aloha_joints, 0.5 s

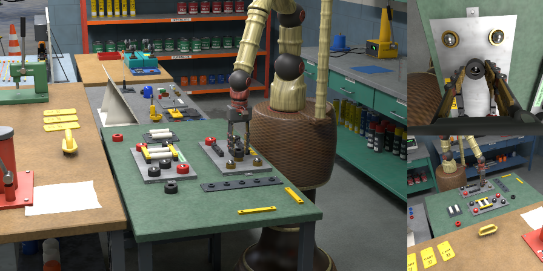R joints -37 1 41 109 0 28 131, 364 256 58, 0 0 -100, 100 -5 0, 46. Torso joints 248. Base. Camera 1176 2330 832, -29 -91 -31, -95 31 0
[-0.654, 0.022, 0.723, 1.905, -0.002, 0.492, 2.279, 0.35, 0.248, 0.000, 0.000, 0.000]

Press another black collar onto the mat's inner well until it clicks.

[-0.655, 0.041, 0.737, 1.898, -0.002, 0.467, 2.280, 0.29, 0.248, 0.000, 0.000, 0.000]
